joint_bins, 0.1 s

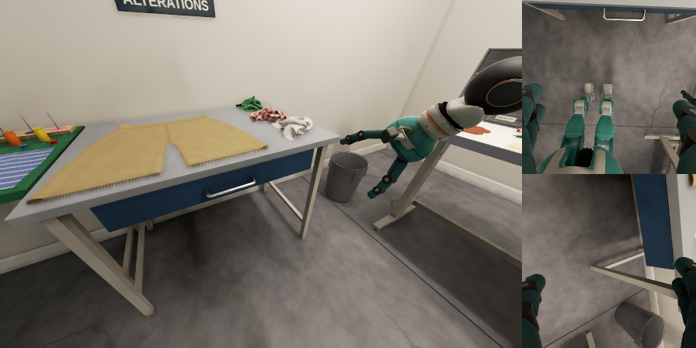R joints -6 67 -2 115 58 -50 30, 409 -421 817, 55 14 -82, 83 -14 54, 126, tips 0 -75 146, 12 74 147, -12 74 147. L joints 120 18 -74 56 -73 100 -25, 473 -94 1137, 0 0 -100, 0 -100 0, 126, tips 0 75 145, 12 -74 147, -12 -74 147. Torso joints 480. Base. Head -26 35. Camera 187 -38 1051, 73 -35 -58, -43 -90 0

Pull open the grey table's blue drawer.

132 116 121 128 107 128 134 255 128 128 128 128 128 128 128 128 128 128 128 128 128 128 128 128 255 128 128 128 128 128 128 128 128 128 128 128 128 128 128 128
